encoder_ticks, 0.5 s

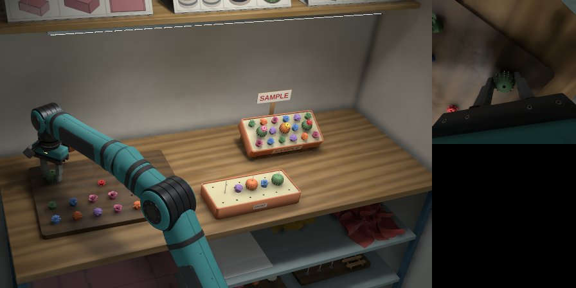R joints -35 35 59 0 86 70, 824 532 38, -1 0 -100, 57 82 0, 44. Base. Camera -756 440 1190, 81 -24 -54, -22 -97 10
1652,2445,2722,2049,3025,2839,44,0,0,2048

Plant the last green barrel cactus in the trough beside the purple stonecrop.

1652,2444,2723,2050,3024,2839,39,0,0,2048
